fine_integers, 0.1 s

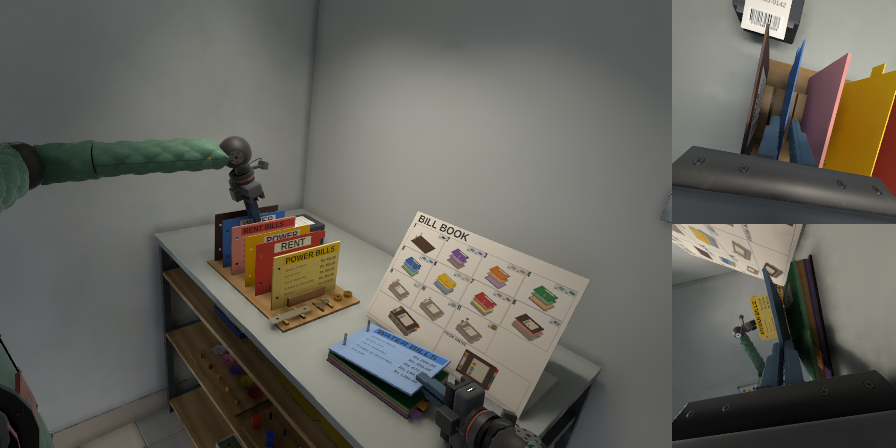R 737 -128 54, 20 97 -11, 0 -11 -99, 4. L 796 547 149, 31 -4 -95, -4 -100 3, 14. Base. Camera 139 -436 605, 67 65 -36, 72 -68 10
73716,-12795,5383,-16764,1565,-1700,428,79575,54714,14935,30688,-600,4937,1428,0,0,0

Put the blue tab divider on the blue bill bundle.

73759,-12828,5340,-16727,1522,-1746,2828,79563,54621,14923,30754,-619,4878,428,-1,3,-2
